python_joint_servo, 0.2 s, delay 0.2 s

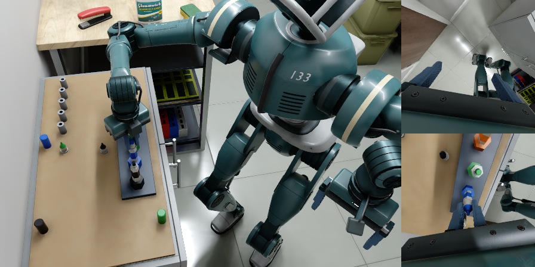R joints 68 53 -63 114 -99 103 153, 417 -233 137, 0 0 -100, -99 11 0, 18. L joints -2 111 23 129 -61 92 -136, 298 320 277, 0 0 -100, 0 -100 0, 110. Torso joints 374. Base. Camera 751 322 939, -48 -43 -77, -70 71 4
right.servo_j([1.179, 0.924, -1.104, 1.983, -1.731, 1.801, 2.663])
right.gripper.move(0.018)
left.servo_j([-0.029, 1.929, 0.395, 2.258, -1.066, 1.606, -2.367])
left.gripper.move(0.110)
torso.move(0.374)
base.move(0.000, 0.000, 0.000)

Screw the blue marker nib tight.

right.servo_j([1.175, 0.923, -1.098, 1.983, -1.731, 1.803, 2.766])
right.gripper.move(0.012)
